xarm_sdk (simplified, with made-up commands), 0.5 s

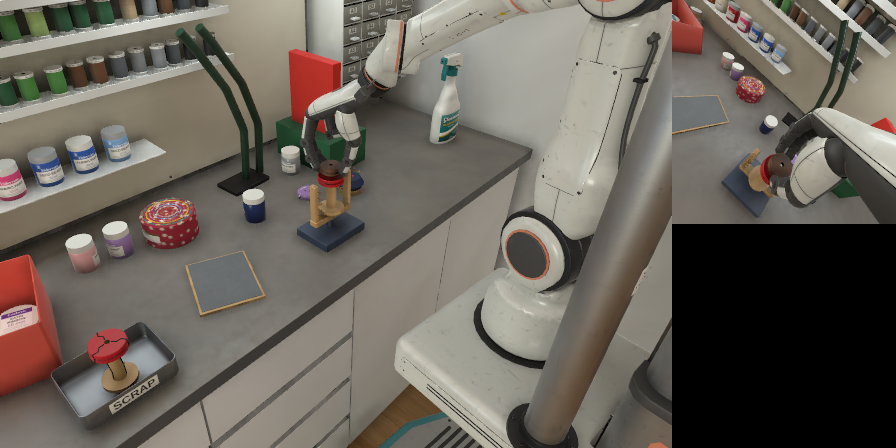R 553 9 183, -1 1 -100, 95 31 -1, 38, tips 21 37 176, 34 96 178, 9 97 177, -14 60 80, -31 59 72. Base. Camera -167 606 687, 62 -53 -58, -64 -76 0
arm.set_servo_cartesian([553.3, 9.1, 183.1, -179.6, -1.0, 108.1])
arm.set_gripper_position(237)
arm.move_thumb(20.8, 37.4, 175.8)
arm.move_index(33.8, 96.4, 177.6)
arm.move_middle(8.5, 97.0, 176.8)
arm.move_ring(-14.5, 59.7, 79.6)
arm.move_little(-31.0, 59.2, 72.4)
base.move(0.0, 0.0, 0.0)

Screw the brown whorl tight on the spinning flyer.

arm.set_servo_cartesian([552.9, 9.2, 183.7, -180.0, -0.3, 89.0])
arm.set_gripper_position(145)
arm.move_thumb(24.2, 64.6, 167.8)
arm.move_index(32.2, 84.8, 174.8)
arm.move_middle(8.3, 85.8, 173.3)
arm.move_ring(-14.8, 60.4, 79.1)
arm.move_little(-30.2, 58.7, 72.5)
base.move(0.0, -0.1, 0.0)
